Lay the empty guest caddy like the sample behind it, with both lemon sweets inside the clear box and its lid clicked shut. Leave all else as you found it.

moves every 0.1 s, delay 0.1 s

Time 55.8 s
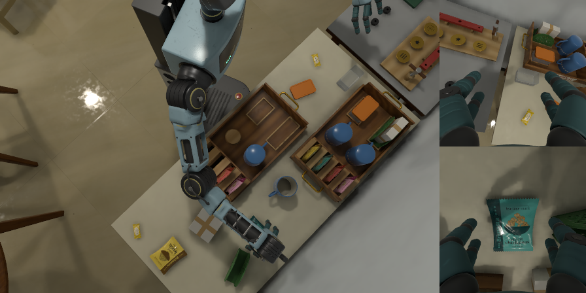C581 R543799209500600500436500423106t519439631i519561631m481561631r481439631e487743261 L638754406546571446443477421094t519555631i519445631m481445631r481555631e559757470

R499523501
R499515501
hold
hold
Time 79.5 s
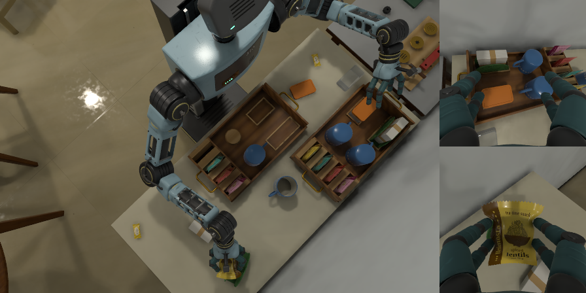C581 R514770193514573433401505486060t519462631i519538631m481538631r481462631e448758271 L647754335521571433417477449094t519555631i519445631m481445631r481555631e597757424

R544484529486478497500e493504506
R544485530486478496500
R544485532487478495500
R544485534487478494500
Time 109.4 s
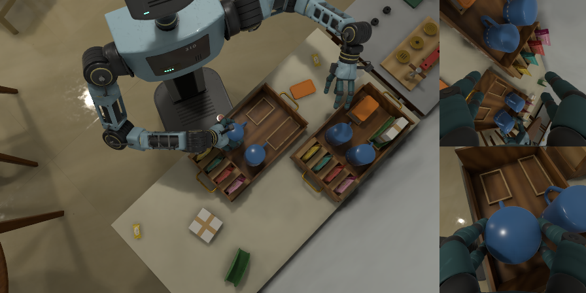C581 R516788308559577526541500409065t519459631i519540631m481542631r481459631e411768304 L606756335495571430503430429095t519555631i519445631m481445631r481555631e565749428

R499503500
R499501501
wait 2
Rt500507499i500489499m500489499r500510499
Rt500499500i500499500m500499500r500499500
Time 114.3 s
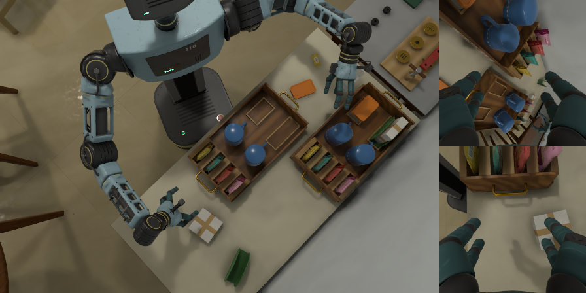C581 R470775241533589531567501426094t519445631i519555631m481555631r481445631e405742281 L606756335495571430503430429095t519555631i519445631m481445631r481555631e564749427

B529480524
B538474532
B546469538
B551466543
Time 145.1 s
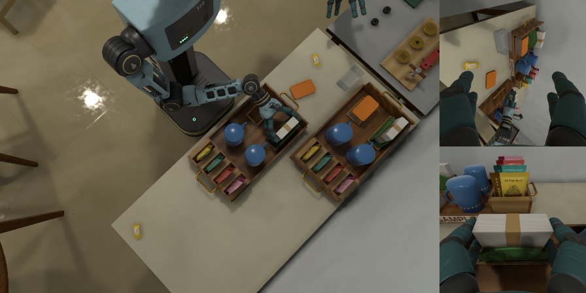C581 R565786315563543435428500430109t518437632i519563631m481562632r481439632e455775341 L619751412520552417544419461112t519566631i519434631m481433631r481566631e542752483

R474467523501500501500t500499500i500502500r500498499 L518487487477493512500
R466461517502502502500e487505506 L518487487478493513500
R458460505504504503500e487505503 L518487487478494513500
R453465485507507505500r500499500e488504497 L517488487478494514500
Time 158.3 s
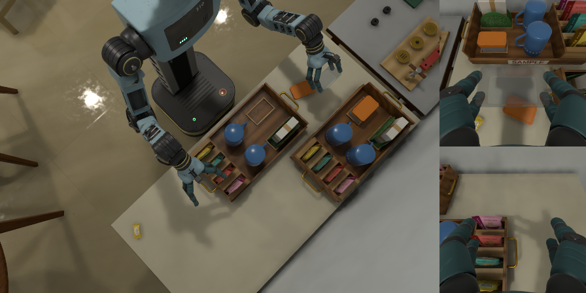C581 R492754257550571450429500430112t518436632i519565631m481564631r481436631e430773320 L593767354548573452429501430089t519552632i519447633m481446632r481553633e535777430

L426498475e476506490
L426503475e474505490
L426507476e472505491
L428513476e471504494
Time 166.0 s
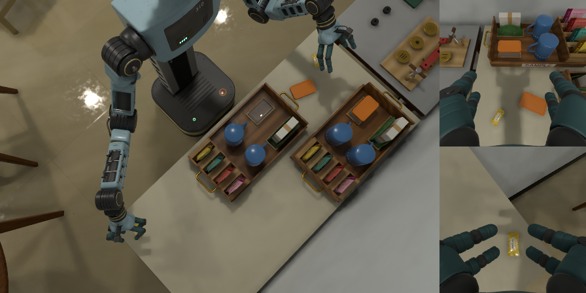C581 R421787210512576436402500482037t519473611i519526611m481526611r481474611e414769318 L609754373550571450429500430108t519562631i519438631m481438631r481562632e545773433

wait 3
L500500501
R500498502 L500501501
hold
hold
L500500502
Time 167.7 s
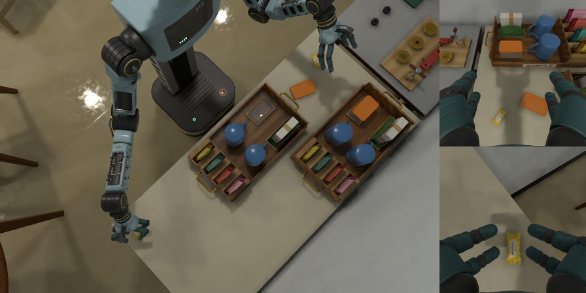C581 R421802208512576436402500482037t519473611i519526611m481526611r481474611e416770319 L609754373550571451429501429108t519562631i519438631m481438631r481562632e544773433

R500523498
R500515499
hold
hold
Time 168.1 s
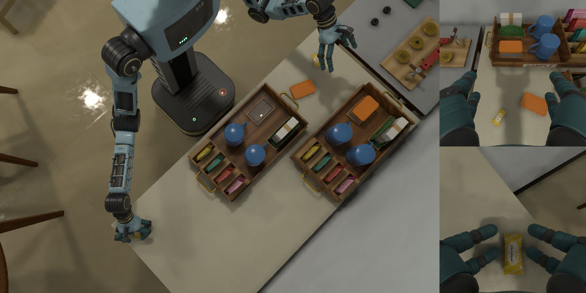C581 R421807207512576436402500482037t519473611i519526611m481526611r481474611e417770318 L609754373550571451429501429108t519562631i519438631m481438631r481562632e544773433

hold
R500500501
hold
Rt500504498i500496498m500496498r500504498
R500499501t500510498i500490498m500490498r500510498
R500498501t500510499i500490499
Rt500505499i500495499m500494499r500506499
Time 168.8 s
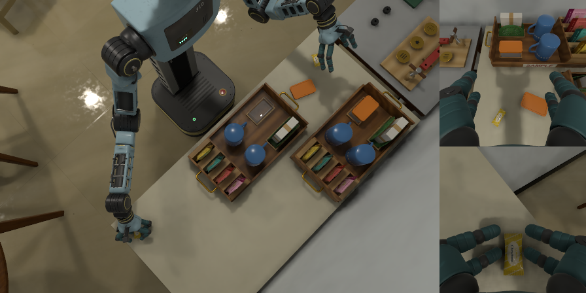C581 R421807207512576436402500482022t519482609i519519609m481519609r481481609e417770318 L609754373550571451429501429108t519562631i519438631m481438631r481562632e544773433

Rt500502500i500497500
Rt500501499i500499499m500498499r500502499
Rt500502499i500497498m500497498r500503498
Rt500503499i500496498m500496498r500504498
R500497501t500502499m500496498r500504498
R500487501e495498499
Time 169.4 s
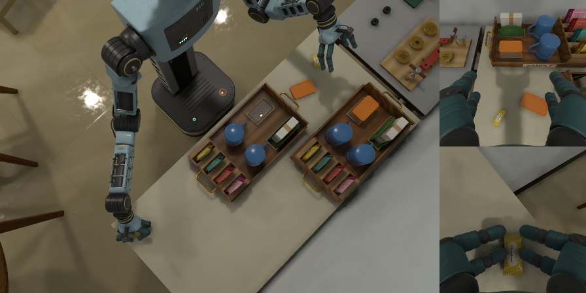C581 R421807207512576436402500482012t519486608i519514607m481516608r481483608e417770319 L609754373550571451429501429108t519562631i519438631m481438631r481562632e544773433

R501475501
R507462502500498500500
R517454504500496500500
R533452507500492499500
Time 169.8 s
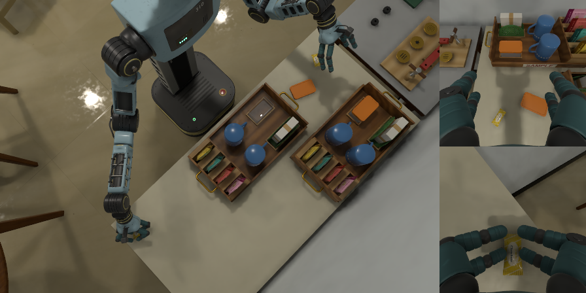C581 R422799207512576436402500481011t519486607i519513607m481516608r481483608e416769318 L609754373550571451429501429108t519562631i519438631m481438631r481562632e544773433

R548455511500488499500
R559461513500485499500
R566466514500483499500
R569470515500483498500
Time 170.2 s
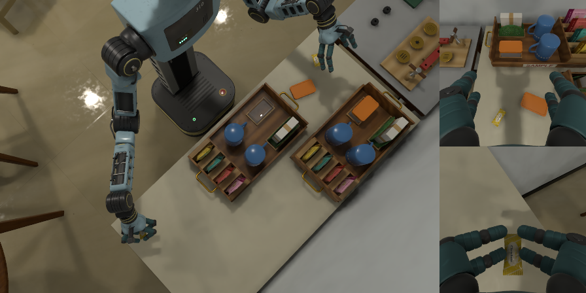C581 R436786210520576438405500470011t519486607i519513607m481516608r481483608e418769316 L609754373550571451429501429108t519562631i519438631m481438631r481562632e544773433

R571473517500482498500
R571475519500481498500
R571477523500480498500
R570479527500479498500e515498494
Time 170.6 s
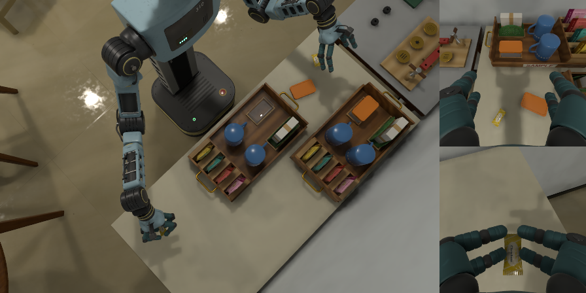C581 R461777217533576444413502450011t519486607i519513607m481516608r481483608e424769314 L609754373550571451429501429108t519562631i519438631m481438631r481562632e544773433

R569481531500478498500
R567483535500477498500
R566484538500476498500
R564486541499475498500
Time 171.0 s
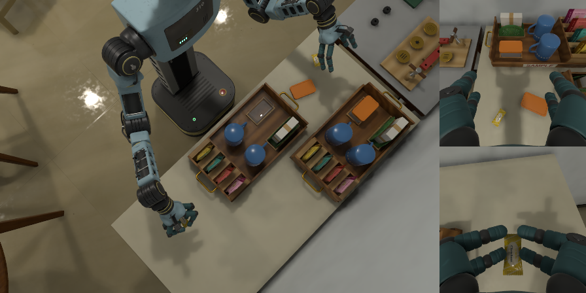C581 R479772225545575452425503434011t519486607i519513607m481516608r481483608e429768313 L609754373550571451429501429108t519562631i519438631m481438631r481562632e544773433

R562487544499474498500
R561489547499474498500
R559490549500474499500
R558491551500473499500
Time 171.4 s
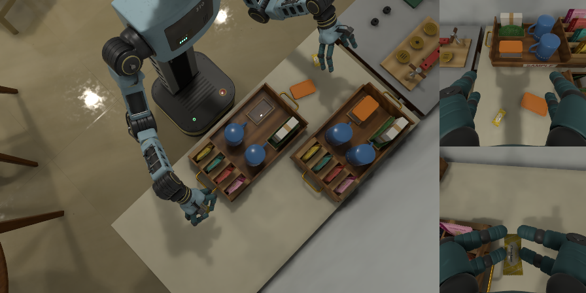C581 R500768241558574466447502415011t519486607i519513607m481516608r481483608e434769314 L609754373550571451429501429108t519562631i519438631m481438631r481562632e544773433

R557492552500473499500
R555493554499473499500
R554494555499473499500
R553495557499472499500
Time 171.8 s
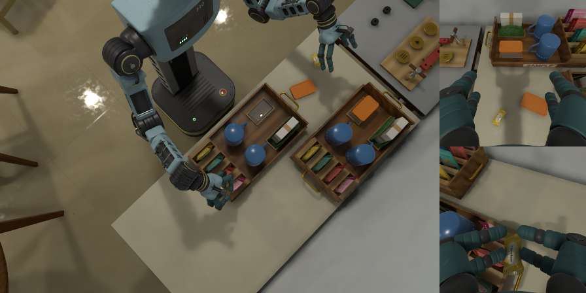C581 R515766255565574481469502405011t519486607i519513607m481516608r481483608e440769315 L609754373550571451429501429108t519562631i519438631m481438631r481562632e544773433

R551496559500472499500
R549497560500472499500
R546499562500472499500
R543501564499472499500
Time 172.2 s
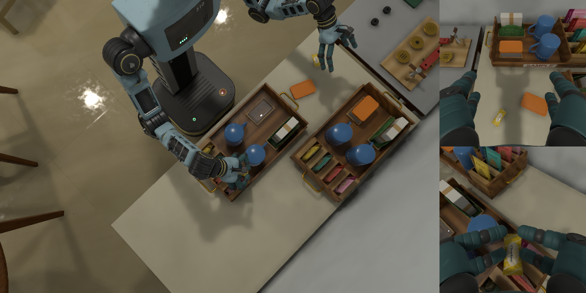C581 R531765274568574499498501400011t519486607i519513607m481516608r481483608e447768316 L609754373550571451429501429108t519562631i519438631m481438631r481562632e544773433

R540502566499472500500
R535505568499473500500
R530507570499473501500
R524511573500474501500
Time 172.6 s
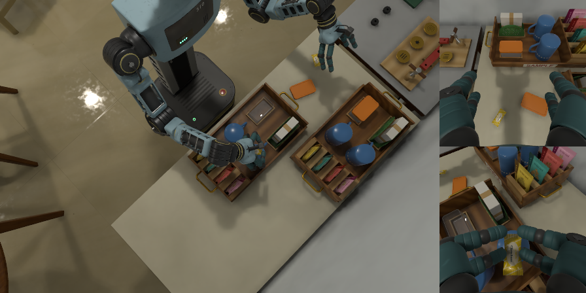C581 R543766294565574517526500403011t519486607i519513607m481516608r481483608e453767319 L609754373550571451429501429108t519562631i519438631m481438631r481562632e544773433

R518513574500474501500
R513516574500475501500
R509519573500476501500
R506524570499478501500
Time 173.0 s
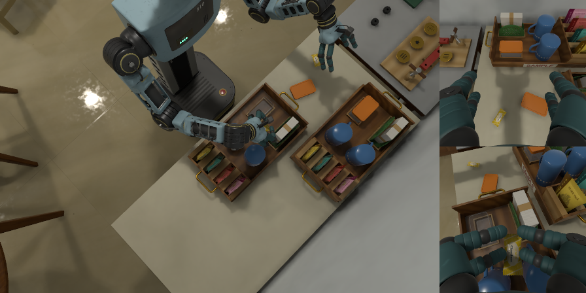C581 R548771317557575533551500414011t519486607i519513607m481516608r481483608e456769324 L609754373550571451429501429108t519562631i519438631m481438631r481562632e544773433

R505529565500480501500
R503535552500484501500
R502540537500489501500
R500541521500493500500
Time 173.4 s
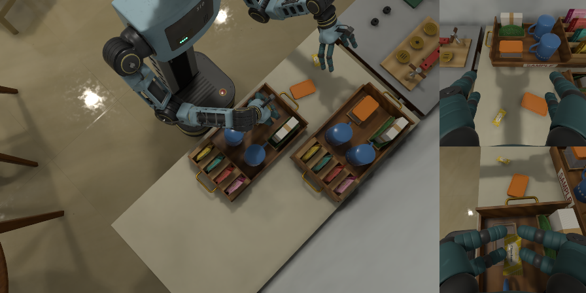C581 R549780336548576543567500426011t519486607i519513607m481516608r481483608e456771330 L609755373550571450429501429108t519562631i519438631m481438631r481562632e544773433

R499538510
R499527503
R499515501
hold
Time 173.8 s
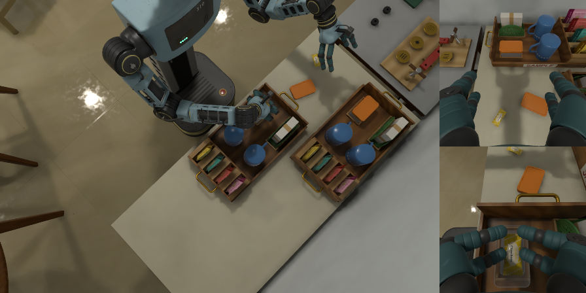C581 R550791340546576546570500429011t519486607i519513607m481516608r481483608e453773331 L609754373550571450429501429108t519562631i519438631m481438631r481562632e544773433

hold
hold
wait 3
R498499499
hold
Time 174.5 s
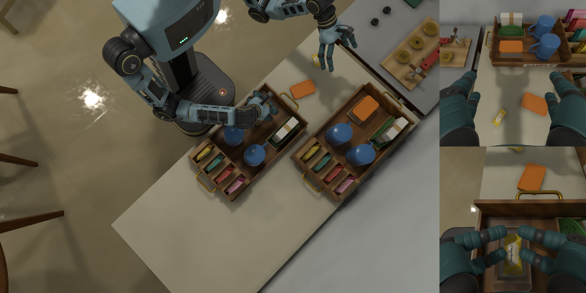C581 R550792340546576546570500429011t519486607i519513607m481516608r481483608e453773332 L609755373550571450429501429108t519562631i519438631m481438631r481562632e544773433

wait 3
Li500499500m500499500
Lt500501500i500498500m500498500r500501500
Lt500502500i500497500m500497500r500503500
Lt500503500i500497500m500497500r500504500
Li500497500
hold
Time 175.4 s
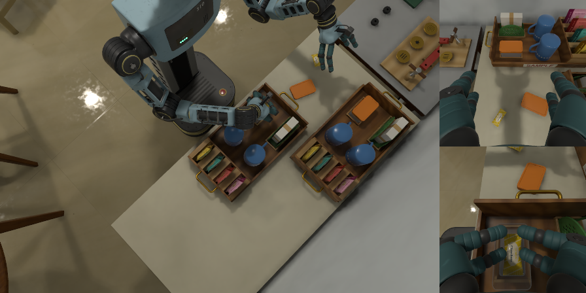C581 R549792340546576546570500429011t519486607i519513607m481516608r481483608e453773331 L609755373550571450429501429112t519566631i519433631m481434631r481566631e544773433

Lm500499500
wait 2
Rt500499500i500501500m500497498r500503498 L498507506501505500500t500488500i500512500m500512500r500488500
Rt500495501i500505501m500502500r500498500 L498516511502510501500
Rt500491502i500510502m500506501r500494501 L498525518503515502500t500489499i500511499m500511499r500490499
R498498500t500491502i500510502m500508501r500492501 L498531522504519503500t500490499i500510499m500510499r500491499
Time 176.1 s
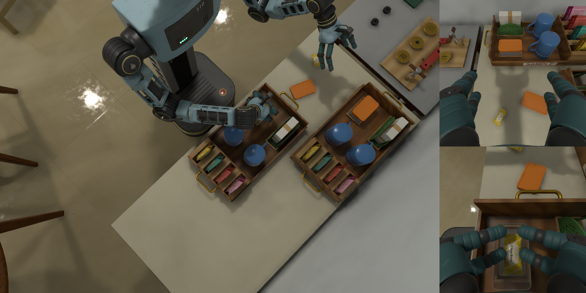C581 R549792340546576546570500429016t519483608i519516608m481517608r481483608e453773331 L609757375547572449425501434095t519555631i519443632m481444632r481556632e543774436

R497489499t500494501 L498535525505521503500t500488496i500511499m500511499r500490499
R496479497 L498537526505522503500t500487490i500512495m500512493r500489496
R491468491500502500500 L498537526506522503500t500482483i500513489m500514488r500488490
R485463483499505500500 L498536526506522503500t500485485i500517483m500517483r500483483
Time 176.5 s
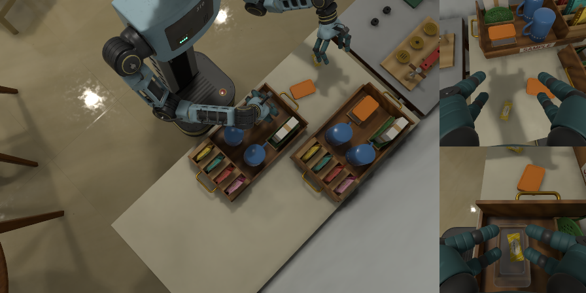C581 R549787339546576545570500429032t519475610i519524609m481524609r481476609e453773330 L608770383530576443411501454062t518536621i519459627m481459626r481543628e540775444

R476464470498509499500 L498536524505521503500t500490489i500514484m500514485r500485484
R468469459498513498500 L498536522505518503500t500497496i500510489m500509490r500489488
R462475451497515498500 L498534515503513502500t500499498i500504495r500496495
R459479447497517498500 L498531509502508501500i500500499m500499500r500500499
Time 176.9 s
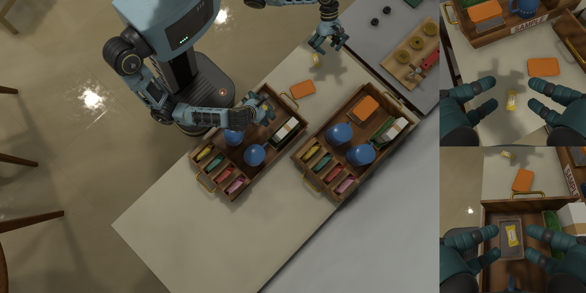C581 R542778330551576539563498422032t519475610i519524609m481524609r481476609e449773327 L608780389517580442404500472038t518527611i519472612m481473612r481528613e538774450

R458481445497517498500 L498522505t500497498i500503499m500503499r500497499
R458482444497518498500 Lt500499500i500501499m500501499r500499498
R458482444497518498500 Lt500498500i500503499m500504499r500497499
R458482444496518498500 Lt500501500i500500499m500500499r500500499
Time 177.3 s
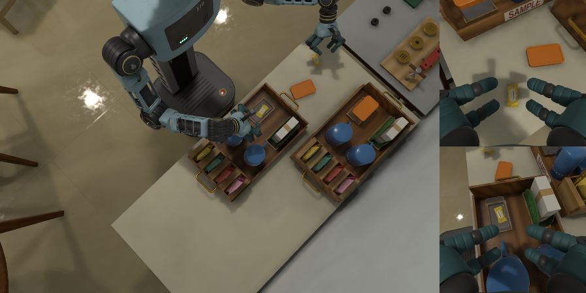C581 R531772313559576527548494412032t519475610i519524609m481524609r481476609e439773323 L607787391514580442403500477035t518525610i519474611m481474611r481526611e537775451

R458482445496518498500 Lt500501500m500499500
R458482445496518498500e479497493 Li500499500
R458482445496519498500
R458482444496519498500
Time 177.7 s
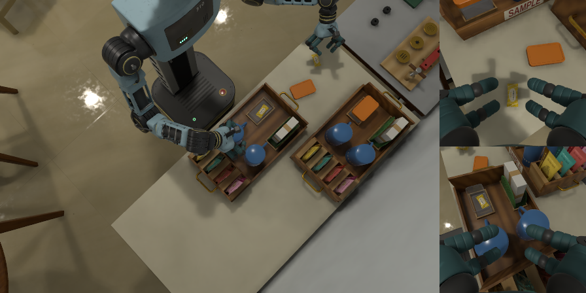C581 R519766295565575513530490405032t519475610i519524609m481524609r481476609e432773320 L607787391514580442403500477036t519526610i519474611m481474611r481526611e537775451

R458482444496519498500
R458482444497518498500
R460483446497518498500
R462483448497517498500
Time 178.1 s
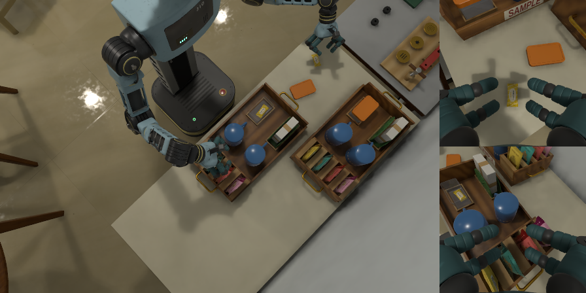C581 R507760278568573497511486402032t519475610i519524609m481524609r481476609e427771317 L607787391514580442403500477036t519526610i519474611m481474611r481526611e537775451

R465485453497516499500
R469486458497514499500
R473488465497512499500
R478490471497510499500
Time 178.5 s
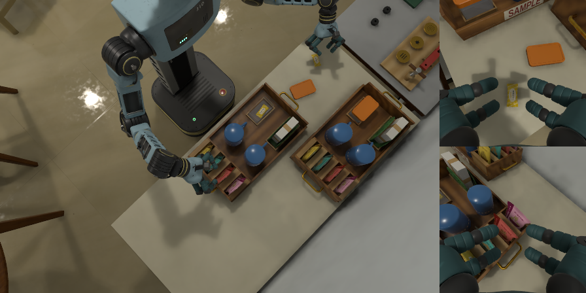C581 R497756263568572484495483402032t519475610i519524609m481524609r481476609e424769314 L607787391514580442403500477036t519526610i519474611m481474611r481526611e537775451

R485493481498507499500
R491496489
hold
hold
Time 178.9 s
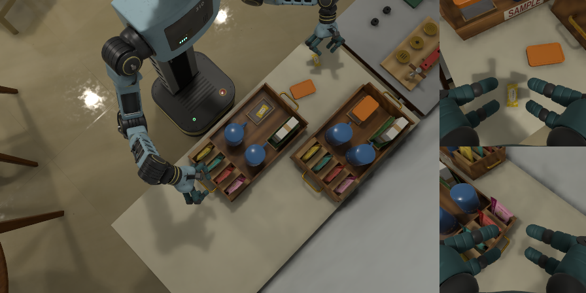C581 R492754256567571478488482402032t519475610i519524609m481524609r481476609e423768313 L607787391514580442403500477036t519526610i519474611m481474611r481526611e537775451

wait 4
R500500502
hold
hold
hold
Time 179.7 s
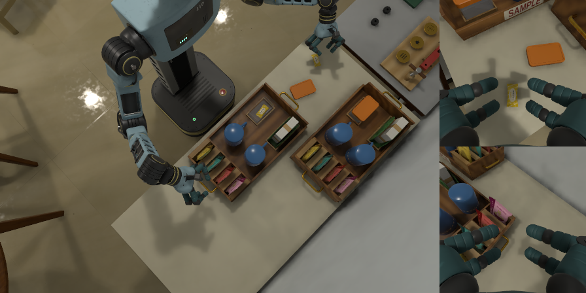C581 R492754256567571478487481403032t519475610i519524609m481524609r481476609e423768313 L607787391514580442403500476036t519526610i519474611m481474611r481526611e537775451

hold
L500511498
L500523497
L500534495501500500500
L501539494
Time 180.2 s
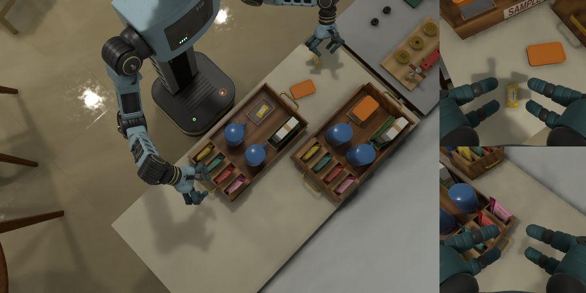C581 R492754256567571478487481403032t519475610i519524609m481524609r481476609e423768313 L607791390514581442403500477036t519526610i519474611m481474611r481526611e535775451

L501539495
L501536495
L500530496
L500524497
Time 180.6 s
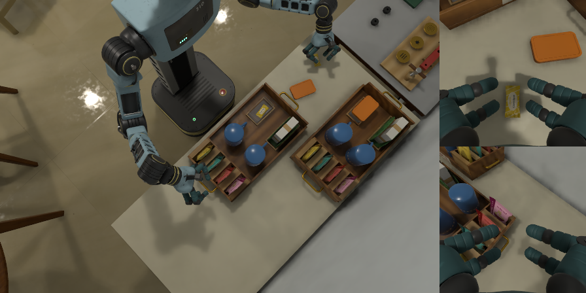C581 R492754256567571478487481403032t519475610i519524609m481524609r481476609e423768313 L608804388513581443403500477036t519526610i519474611m481474611r481526611e533776450

L499515498
hold
hold
hold
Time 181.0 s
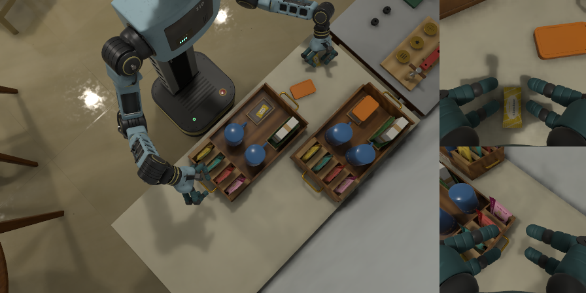C581 R492754256567571478487481403032t519475610i519524609m481524609r481476609e423768313 L608807387514581443403500477036t519526610i519474611m481474611r481526611e532777450

hold
Lt500490498i500510498m500510498r500490498
L500499501
Lt500493499m500509499r500491499
R499499501 Lt500496500i500505499m500506499r500495499
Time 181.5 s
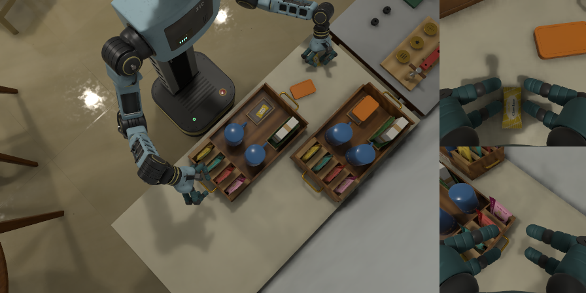C581 R492754256567571478487481403032t519475610i519524609m481524609r481476609e423768313 L608808387514581443403500477020t519518609i519482609m481481609r481519609e532777450

Lt500499500i500502499m500502499r500499499
Lt500499499i500503498m500502498r500498498
Li500502498
L499498500t500497499i500504498m500504498r500495498
L499489501
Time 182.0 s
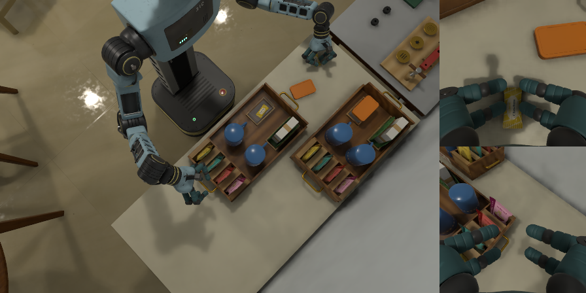C581 R492754256567571478487481403032t519475610i519524609m481524609r481476609e423768313 L608807387514581443403500476014t519515608i519486607m481484609r481517609e532777450

L499477500
L496465494499502500500i500501500
L492459486498505500500t500502501i500497502m500502500r500498500
L484460472497509500500m500503500
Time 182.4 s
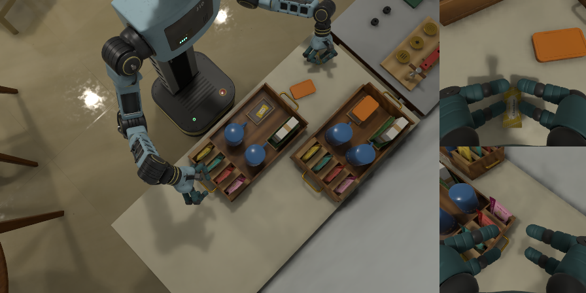C581 R492754256567571478487481403032t519475610i519524609m481524609r481476609e423768313 L608801387513581443403500477009t519513608i519488607m481483609r481516609e534776450

L477464459496512500500r500497500
L471471450495515500500i500499501m500504499
L466476445495517500500
L462480445495520499500r500496498
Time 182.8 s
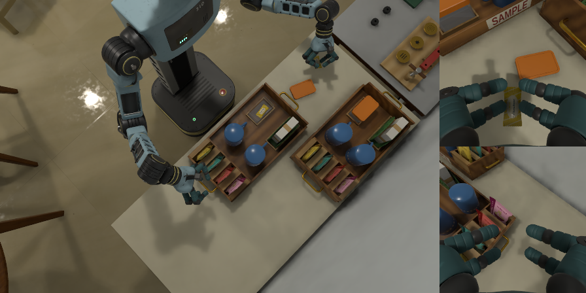C581 R492754256567571478487481403032t519475610i519524609m481524609r481476609e423768313 L600789372505578438400500492013t519515609i519485609m481484610r481516611e538776444

L458482446495521499500m500504498
L454484448495522499500
L451486450496523500500m500505497r500495497
L448488452497524499500
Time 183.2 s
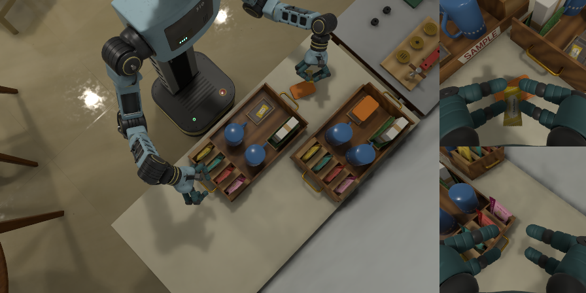C581 R492754256567571478487481403032t519475610i519524609m481524609r481476609e423768313 L589785357493576435401501511013t519515609i519485609m481484610r481516611e540775437

L446489454498525499500r500494496
L444490456499525499500
L443491459501526499500m500506496
L441494464502525499500
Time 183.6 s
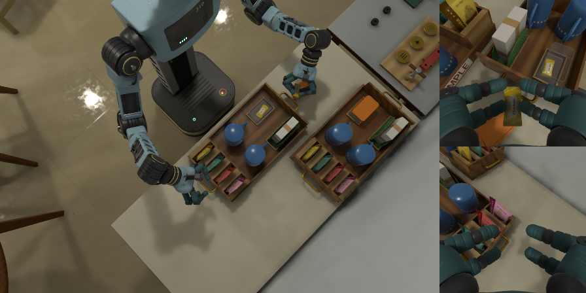C581 R492754256567571478487481403032t519475610i519524609m481524609r481476609e423768313 L572781342478575438407502536013t519515609i519485609m481484610r481516610e542774428

L439496470503525498500r500493495
L438501479504524498500
L440506487505523498500m500507495
L449515494505519498500r500493495
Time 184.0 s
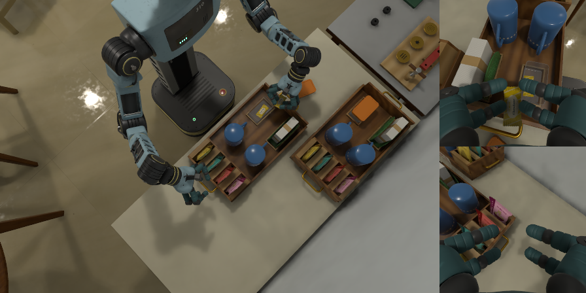C581 R492754256567571478487481403032t519475610i519524609m481524609r481476609e423768313 L553781333464578449419502559013t519515609i519485609m481484610r481516610e542773421

L459524499505514499500
L474530501503509499500m500508494r500492494
L487531502
L495523502m500509494
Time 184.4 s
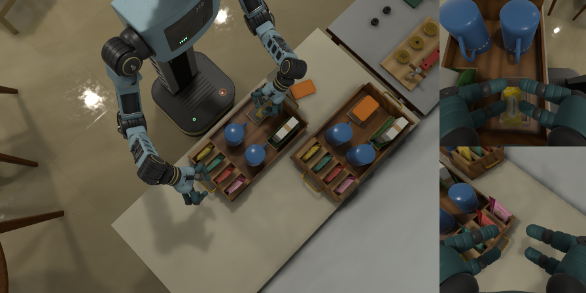C581 R492754256567571478487481403032t519475610i519524609m481524609r481476609e423768313 L541789331458581459430500571013t519515609i519485609m481484610r481516610e539774421

Lr500491494
hold
Lm500510493
hold
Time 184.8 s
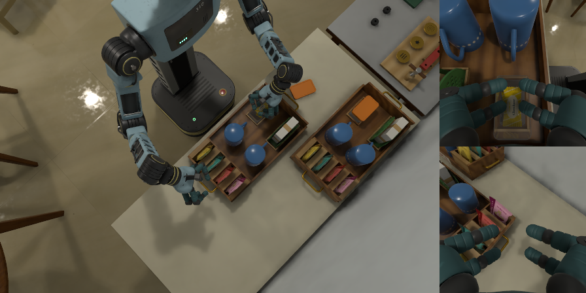C581 R492754256567571478487481403032t519475610i519524609m481524609r481476609e423768313 L540792332458581459430500572013t519515609i519485609m481484610r481516610e538774422

Lr500490493
hold
Lm500511492
Lr500489493
L500499501
Lm500512492
Lr500489492
L500499501m500512491r500488492
hold
Lm500513491
hold
Lt500510501i500490501m500503493r500498494
Lm500501493r500499494
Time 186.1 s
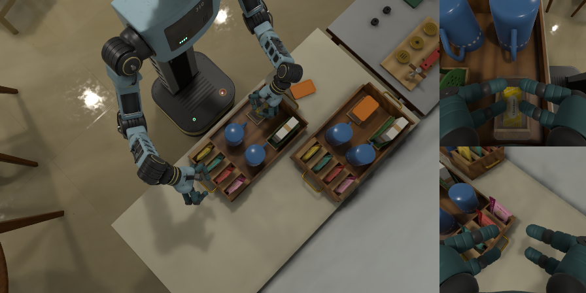C581 R492754256567571478487481403032t519475610i519524609m481524609r481476609e423768313 L540792331458581459430500572017t519517609i519484609m481484609r481516609e538774422

Lm500500493r500501494
Lm500498497r500502497
Lm500497500r500503499
Lm500495503r500505502
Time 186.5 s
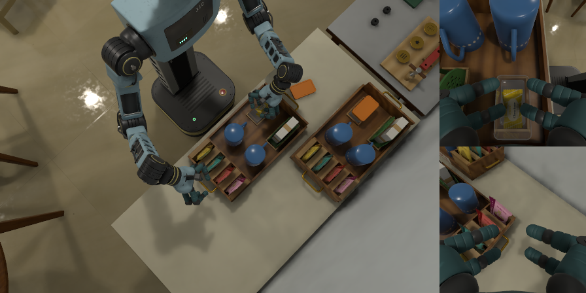C581 R492754256567571478487481403032t519475610i519524609m481524609r481476609e423768313 L540792332458581459430500572033t519525610i519476610m481482604r481519605e538774422

Lm500494505r500506504
Lm500495505
L501493502m500496503r500503503
L502482503
